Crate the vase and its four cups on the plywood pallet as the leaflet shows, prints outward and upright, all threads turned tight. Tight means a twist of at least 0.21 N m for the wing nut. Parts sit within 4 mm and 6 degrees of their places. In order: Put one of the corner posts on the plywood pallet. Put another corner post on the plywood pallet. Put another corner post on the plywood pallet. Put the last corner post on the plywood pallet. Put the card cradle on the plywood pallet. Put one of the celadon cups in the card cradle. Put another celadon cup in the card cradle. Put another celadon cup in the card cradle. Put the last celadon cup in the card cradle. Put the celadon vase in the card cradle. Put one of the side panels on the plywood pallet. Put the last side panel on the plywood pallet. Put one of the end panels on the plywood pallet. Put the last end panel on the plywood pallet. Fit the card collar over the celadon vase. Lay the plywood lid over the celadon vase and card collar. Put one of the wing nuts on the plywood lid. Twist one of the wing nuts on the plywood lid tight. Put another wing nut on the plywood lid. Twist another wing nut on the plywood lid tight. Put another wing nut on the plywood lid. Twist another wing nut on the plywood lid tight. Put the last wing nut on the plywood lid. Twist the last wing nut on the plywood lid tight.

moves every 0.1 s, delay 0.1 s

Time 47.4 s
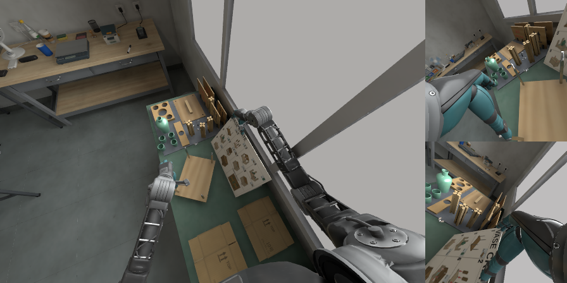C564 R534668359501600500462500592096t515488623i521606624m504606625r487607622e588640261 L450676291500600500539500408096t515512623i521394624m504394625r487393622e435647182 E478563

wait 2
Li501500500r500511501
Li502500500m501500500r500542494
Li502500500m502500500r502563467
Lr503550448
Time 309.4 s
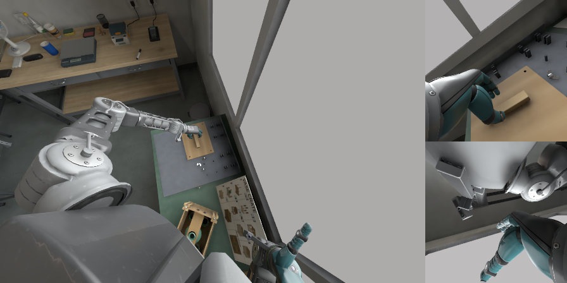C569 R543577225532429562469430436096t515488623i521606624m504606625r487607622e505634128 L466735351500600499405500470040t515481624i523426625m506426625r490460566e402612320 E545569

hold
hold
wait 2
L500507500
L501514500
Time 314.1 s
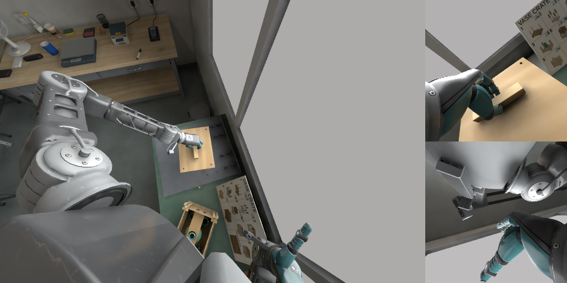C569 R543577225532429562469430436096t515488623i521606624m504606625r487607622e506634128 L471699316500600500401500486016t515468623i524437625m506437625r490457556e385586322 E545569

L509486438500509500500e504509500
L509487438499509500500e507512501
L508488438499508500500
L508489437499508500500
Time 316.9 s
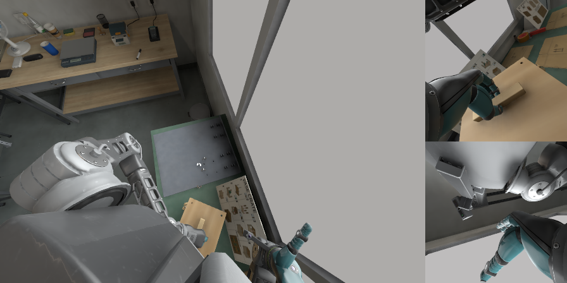C569 R543577225532429562469430436096t515488623i521606624m504606625r487607622e505634128 L478692208501600499406501534016t515468623i524437625m506436625r490457556e408635296 E545569

L482503488
L491502494
L497502498t502474489i497514495m500513494
L500504500
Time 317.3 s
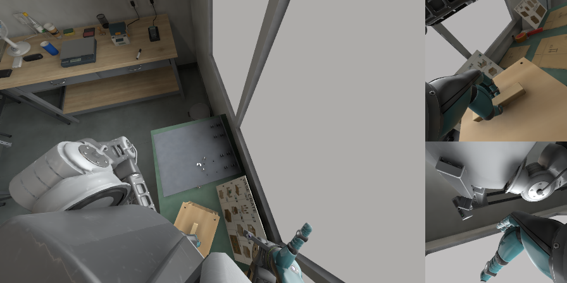C569 R543577225532429562469430436096t515488623i521606624m504606625r487607622e505634128 L471693204502600500405502533016t515468623i524437625m506436625r490457556e404635292 E545569

L500505500
L500505500
L500504500
hold
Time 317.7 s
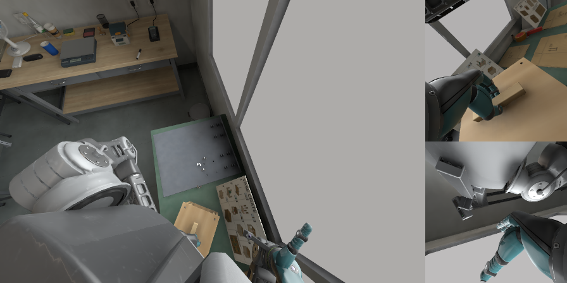C569 R543577225532429562469430436096t515488623i521606624m504606625r487607622e505634128 L471695204502600500405502533016t515468623i523437625m507436625r490457556e404635292 E545569

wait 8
L500500499
hold
hold
hold
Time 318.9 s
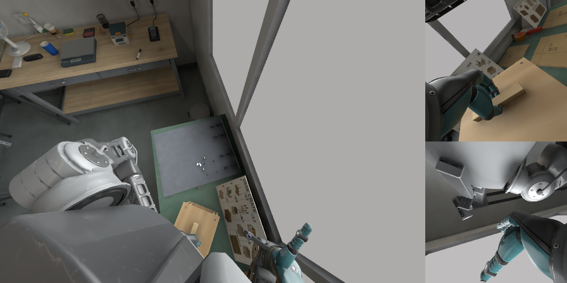C569 R543577225532429562469430436096t515488623i521606624m504606625r487607622e505634128 L471696203502600500405502533016t515468623i523437625m507436625r490457556e404635292 E545569

L500504500
L500509500
L500510500
L500506500t503473488m498514493
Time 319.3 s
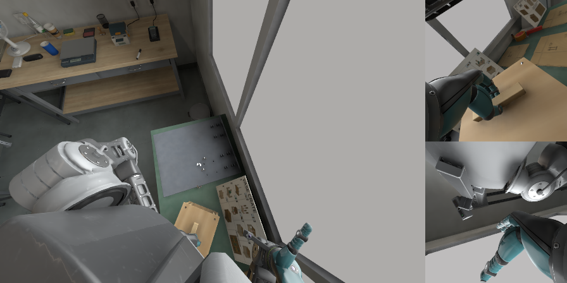C569 R543577225532429562469430436096t515488623i521606624m504606625r487607622e505634128 L471699203502600500405502533016t515468623i523437625m507436625r490457556e404636291 E545569

L500503500
hold
hold
Lt504470487i499515494m500515493
Li499516494
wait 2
L500502500t502484495i498508498m499508497
Lt499500500i499500500m499500500
Lt500502500i500498500m500498500
Lt500504500i501496500m500496500
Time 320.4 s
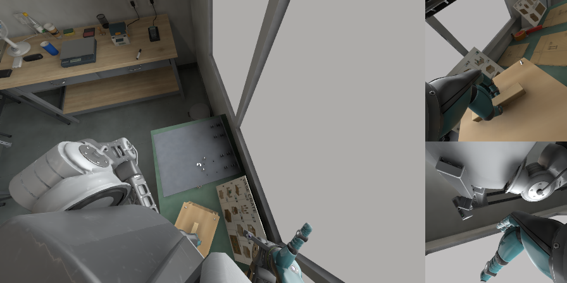C569 R543577225532429562469430436096t515488623i521606624m504606625r487607622e505634128 L471699203502600500405502533019t514470624i523436625m506436625r490457556e404636291 E545569

Lt500506500i500494500m501494500r500501502
Lt501507500i500494500r500502506
Lt501507501i500498501r500502508
Lt501506501i500500501
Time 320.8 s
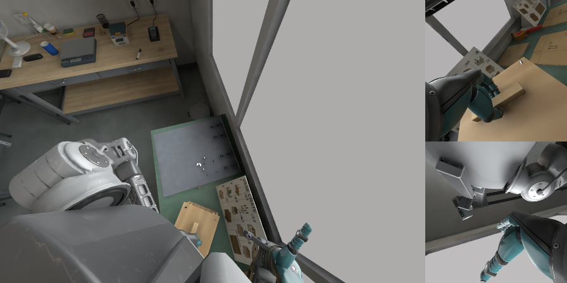C569 R543577225532429562469430436096t515488623i521606624m504606625r487607622e505634128 L471700203502600500405502533029t514474623i524430625m507430625r490458558e404636291 E545569

L499496501r500501504
L499489501m500500501
L500483500t500500501r500500502
L500482499t500497500i500499500
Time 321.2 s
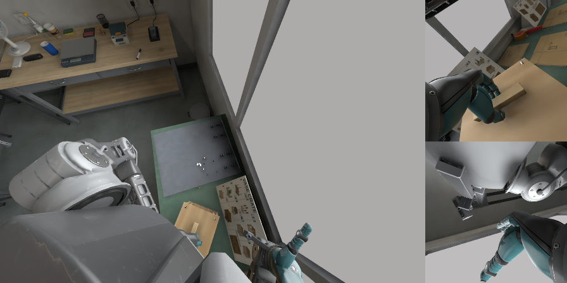C569 R543577225532429562469430436096t515488623i521606624m504606625r487607622e505634128 L471697204502600500405502533035t515480624i524430626m507429625r490460565e404635292 E545569

L500487500
hold
hold
hold
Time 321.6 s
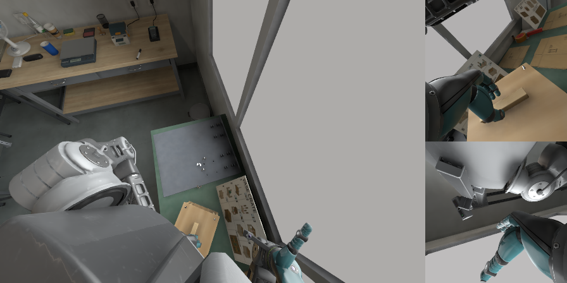C569 R543577225532429562469430436096t515488623i521606624m504606625r487607622e505634128 L471693204502600500405502533033t515477624i524429626m507429626r490460566e403635292 E545569

L500499499
Lt500503501i500495501m499504498
Lt499514502i497483502m498517486
Lt500526500i496473500m499524469
Lt500529498i495473497m501520457
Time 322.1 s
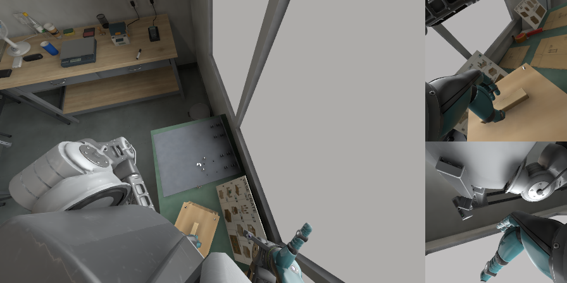C569 R543577225532429562469430436096t515488623i521606624m504606625r487607622e505634128 L471692203502600500405502533041t515486626i522417628m505442616r490460566e403635292 E545569

Lt501521497i494482496m501510469
Lm501503485
Li497498499m500501494
Lm500499496
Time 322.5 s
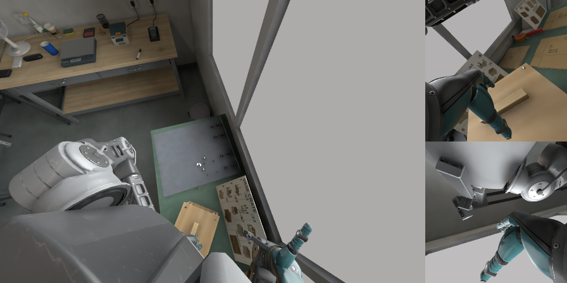C569 R543577225532429562469430436096t515488623i521606624m504606625r487607622e505634128 L471692203502600500405502533071t515511623i516394624m506457578r490460566e403635292 E545569

L500499502t500495501i500505502m500499497
L500494509500497500500t500489501i500516500e499497506
L501489519500493500500t500486500i500516498
L501492537500486501500t500489497i500512494
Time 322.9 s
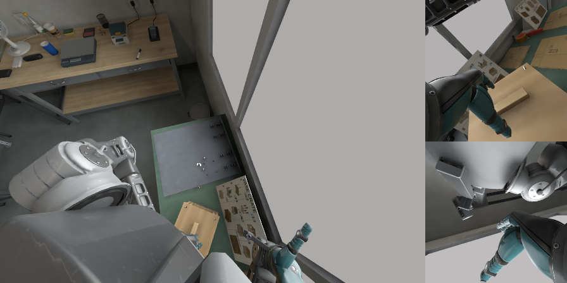C569 R543577225532429562469430436096t515488623i521606624m504606625r487607622e505634128 L471691205502600500405502531062t516506624i515402626m506456575r490460566e403634293 E545569

L501500553500480501500t500490491i501512483
L501508562500477500500t500488483i501511485
L501512563500477500500t500490486i501510490e482473521
L501516563500477500500t500489491i501510498e487475519
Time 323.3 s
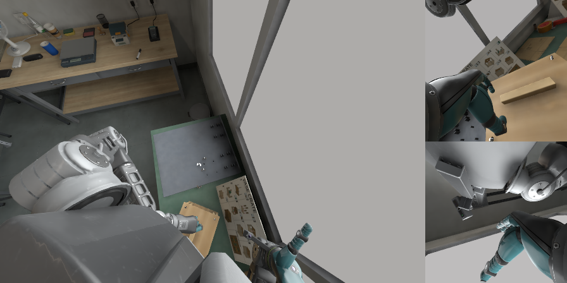C569 R543577225532429562469430436096t515488623i521606624m504606625r487607622e506634128 L472691227501600500400501502032t516487612i516423608m506456575r490460566e393623302 E545569

L502518562500477500500t501489497i501505500e490479516
L501520561500477500500t501494499i501505500e492483512
L501521561501477500500e494486510
L501523561501477501500i500502500
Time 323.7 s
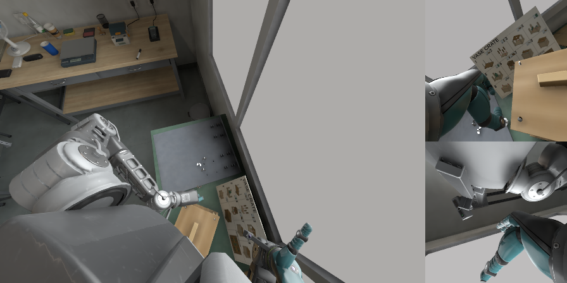C569 R543577225532429562469430436096t515488623i521606624m504606625r487607622e505634128 L472699253501600499405500470018t517477606i517431608m506456575r490460566e389615308 E545569

L501525559500478501500
L501526558500478500500t500497500
L501528558500478500500t500499499i500502499
L501530557500479500500t500495498i501506498m500500497r500500498
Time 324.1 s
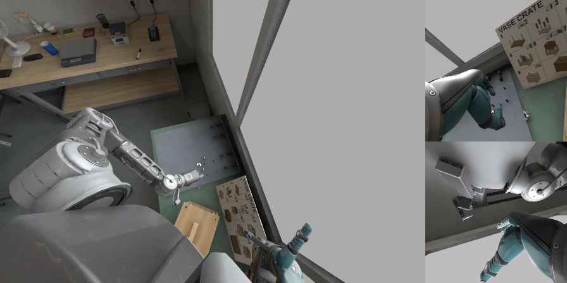C569 R543577225532429562469430436096t515488623i521606624m504606625r487607622e505634128 L473709277500600499419500441016t517475606i517432608m506457575r490460566e390613310 E545569

L502532556500480500500t500499500i500502500m500500499r500500499
L502535553501480500500i499498501m500500501r500500501e514512500
L501539548501482500500i499496501r500500501e518516497
L502544536500486500500
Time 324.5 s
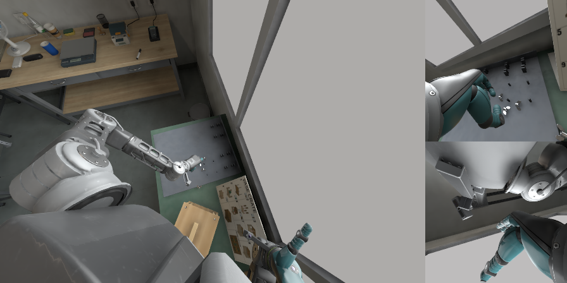C569 R543577225532429562469430436096t515488623i521606624m504606625r487607622e505634128 L473723300500600500439500421014t517474606i517434607m506457574r490460566e395618310 E545569

L500545523500491501500
L500537509
L500524503
L500512500500500500500
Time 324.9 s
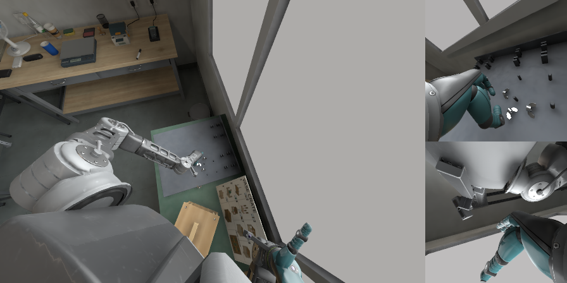C569 R543577225532429562469430436096t515488623i521606624m504606625r487607622e505634128 L473740308500600499448499414015t517474606i517432608m506457575r490460566e401626305 E545569

hold
hold
hold
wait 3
L499502497500493500500
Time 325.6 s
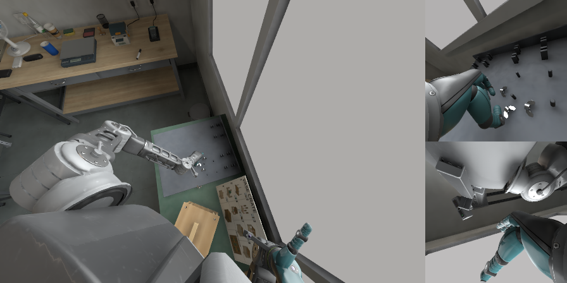C569 R543577225532429562469430436096t515488623i521606624m504606625r487607622e505634128 L473742308500600499448499414015t517474606i517432608m506457575r490460566e401626304 E545569

L499506494500486500500
L500509489500478500500e510516484
L500511489500474500500e514518482
L500515492500480500500
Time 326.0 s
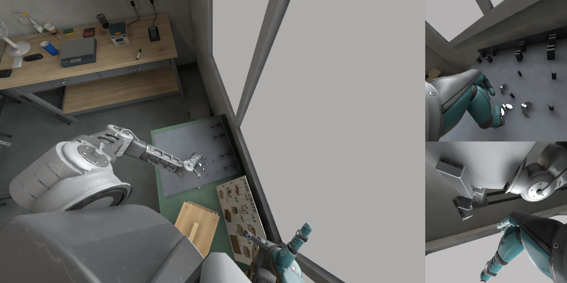C569 R543577225532429562469430436096t515488623i521606624m504606625r487607622e505634128 L473744306500600499464499407015t517474606i517432608m506457575r490460566e403630301 E545569

L499518497500489500500
L500515503
L502510507
L502503510
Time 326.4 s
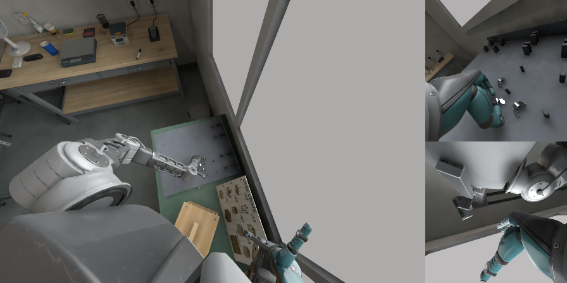C569 R543577225532429562469430436096t515488623i521606624m504606625r487607622e505634128 L473751305501600499483499401015t517474606i517432608m506457575r490460566e409636295 E545569

L502498511
L502497511
L502497512
L502498512
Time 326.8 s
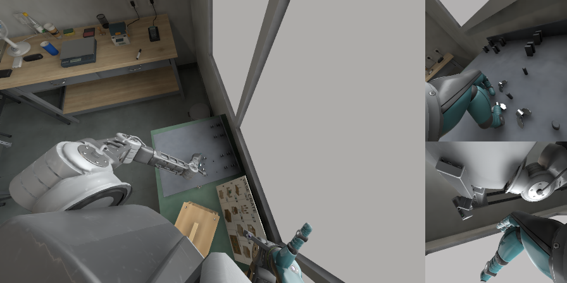C569 R543577225532429562469430436096t515488623i521606624m504606625r487607622e505634128 L474751309501600499483499401015t517474606i517432608m506457575r490460566e409635296 E545569

L501498511
L501492508
L500486505500503500500
L499487500500509500500
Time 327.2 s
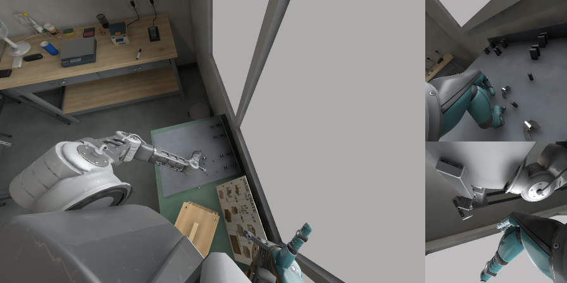C569 R543577225532429562469430436096t515488623i521606624m504606625r487607622e505634128 L475749313501600499483499401015t517474606i517432608m506457575r490460566e409634298 E545569

L497493496500515500500
L496496494501519500500e491489511
L496496495500520500500
L496496496500519500500
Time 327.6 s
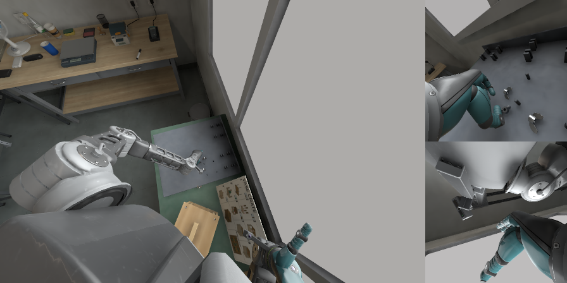C569 R543577225532429562469430436096t515488623i521606624m504606625r487607622e505634128 L473745312500600500462500408015t517474606i517432608m506457575r490460566e404629303 E545569

L496497495500517500500
L497498495500513500500
L498499498500509500500
hold
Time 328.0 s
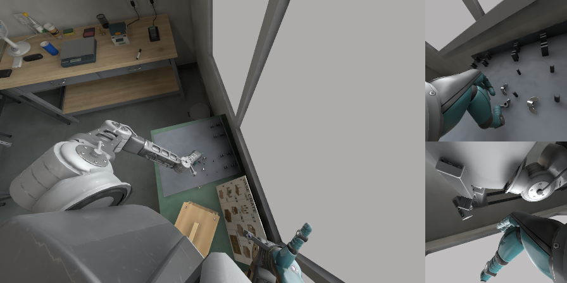C569 R543577225532429562469430436096t515488623i521606624m504606625r487607622e505634128 L472744310500600500442500418015t517474606i517432608m506457575r490460566e401626305 E545569

hold
hold
hold
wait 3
L502502499500506500500
